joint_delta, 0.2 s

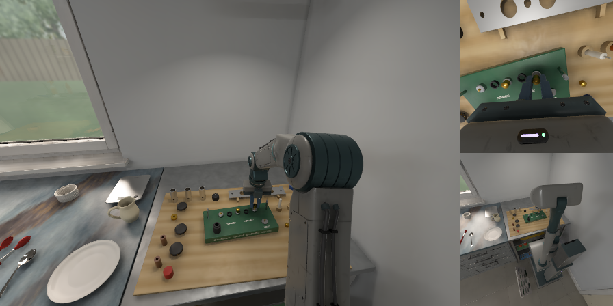R joints 18 23 14 105 -7 53 -172, 542 -49 982, 1 1 -100, -14 -99 -1, 16. Torso joints 500. Base. Camera 14 137 1539, 87 -13 -48, -14 -99 0

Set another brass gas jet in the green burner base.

R496503497502494497505493 B500500500
